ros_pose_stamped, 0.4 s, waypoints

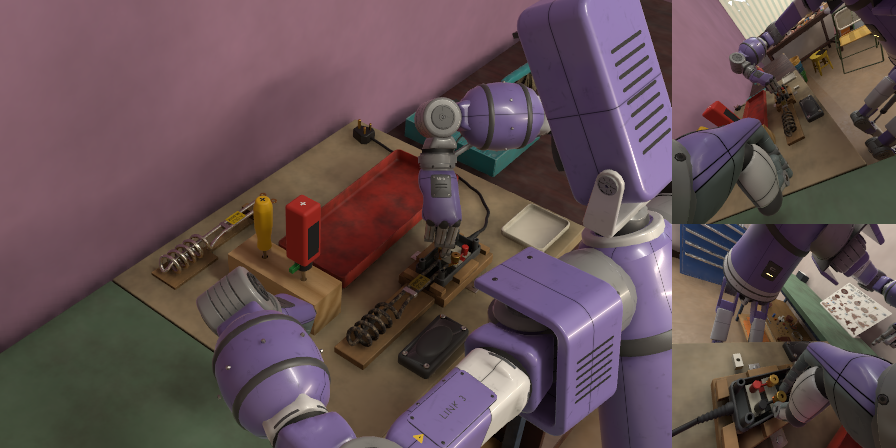R 434 -47 904, 0 0 -100, -79 61 0, 6, tips 15 32 124, 16 62 125, 7 45 63, -10 43 56. L 329 359 982, 0 0 -100, -36 93 0, 0, tips 21 -44 80, 17 -46 124, 6 -44 75, -10 -40 66. Base. Camera -335 856 1926, 58 -50 -64, -64 -77 2
right_pose: {position: {x: 0.4336, y: -0.0474, z: 0.9039}, orientation: {x: 0.441, y: -0.897, z: -0.001, w: 0.001}}
right_gripper: {position: 0.0063}
right_thumb: {thumb_x: 0.0152, thumb_y: 0.0320, thumb_z: 0.1237}
right_index: {index_x: 0.0158, index_y: 0.0618, index_z: 0.1250}
right_middle: {middle_x: 0.0067, middle_y: 0.0448, middle_z: 0.0629}
right_ring: {ring_x: -0.0101, ring_y: 0.0433, ring_z: 0.0557}
left_pose: {position: {x: 0.3291, y: 0.3594, z: 0.9817}, orientation: {x: 0.185, y: -0.983, z: -0.001, w: 0.000}}
left_gripper: {position: 0.0000}
left_thumb: {thumb_x: 0.0209, thumb_y: -0.0439, thumb_z: 0.0805}
left_index: {index_x: 0.0174, index_y: -0.0464, index_z: 0.1240}
left_middle: {middle_x: 0.0060, middle_y: -0.0437, middle_z: 0.0745}
left_ring: {ring_x: -0.0101, ring_y: -0.0402, ring_z: 0.0660}
base: {forward: 0.0000, left: 0.0000, turn_left: 0.000}

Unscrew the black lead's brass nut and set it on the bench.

right_pose: {position: {x: 0.4339, y: -0.0492, z: 0.9030}, orientation: {x: 0.096, y: -0.995, z: 0.001, w: 0.003}}
right_gripper: {position: 0.0062}
right_thumb: {thumb_x: 0.0148, thumb_y: 0.0319, thumb_z: 0.1239}
right_index: {index_x: 0.0159, index_y: 0.0608, index_z: 0.1247}
right_middle: {middle_x: 0.0066, middle_y: 0.0449, middle_z: 0.0629}
right_ring: {ring_x: -0.0101, ring_y: 0.0425, ring_z: 0.0561}
left_pose: {position: {x: 0.3294, y: 0.3590, z: 0.9818}, orientation: {x: 0.185, y: -0.983, z: -0.001, w: 0.000}}
left_thumb: {thumb_x: 0.0210, thumb_y: -0.0444, thumb_z: 0.0798}
left_index: {index_x: 0.0168, index_y: -0.0474, index_z: 0.1247}
left_middle: {middle_x: 0.0061, middle_y: -0.0435, middle_z: 0.0751}
left_ring: {ring_x: -0.0102, ring_y: -0.0404, ring_z: 0.0665}
